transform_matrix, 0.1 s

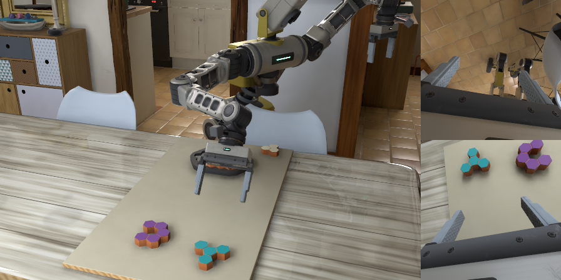R 532 -647 81, 37 -56 -74, -84 -55 0, 106. L 352 265 249, 0 0 -100, 0 -100 0, 110. Base. Camera 1271 -1246 645, -72 56 -40, 61 79 -1
right matrix: 0.403 -0.838 0.367 0.532 -0.619 -0.546 -0.565 -0.647 0.674 0.000 -0.739 0.081; gripper: 0.106
left matrix: 1.000 0.001 0.001 0.352 0.001 -1.000 0.000 0.265 0.001 0.000 -1.000 0.249; gripper: 0.110
base: 0.000 0.000 0.000

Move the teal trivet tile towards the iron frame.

right matrix: 0.336 -0.838 0.430 0.570 -0.513 -0.545 -0.663 -0.679 0.790 0.002 -0.613 0.080
